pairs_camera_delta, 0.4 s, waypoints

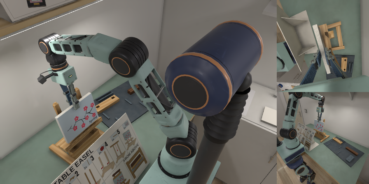R -282 54 986, 14 82 55, -81 -22 54, 15. Base. Camera 1003, 4 -75 -66

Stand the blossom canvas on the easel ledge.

position x=-14 y=+3 z=+16 grip=-15 | base forward=+0 left=+0 turn_left=+0.0
